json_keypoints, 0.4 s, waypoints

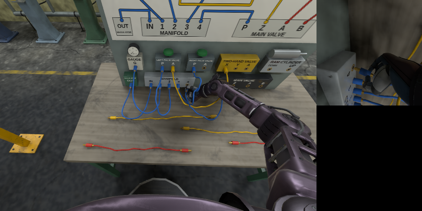R 610 -129 869, 57 79 -23, -16 -17 -97, 3, tips 14 27 90, 15 48 92, 6 38 53, -8 34 48, -18 35 43. Base. Head 2 56. Camera 122 0 1445, 56 2 -83, 3 -100 0
{"arm": {"points": [541.7, -223.5, 896.8, 611.8, -126.8, 880.2, 608.1, -130.8, 857.6], "thumb": [13.7, 27.0, 90.4], "index": [15.3, 48.2, 91.6], "middle": [5.6, 37.5, 53.1], "ring": [-8.2, 34.4, 47.8], "little": [-18.1, 34.7, 43.5]}, "base": [0.0, 0.0, 0.000], "head": [0.027, 0.978]}

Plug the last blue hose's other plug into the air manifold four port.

{"arm": {"points": [549.5, -223.2, 897.0, 619.4, -126.9, 878.9, 616.3, -130.3, 859.4], "thumb": [17.9, 52.0, 73.3], "index": [21.5, 25.1, 73.5], "middle": [5.6, 37.6, 53.1], "ring": [-8.2, 34.5, 47.6], "little": [-17.9, 34.7, 43.5]}, "base": [0.0, -0.1, 0.000]}
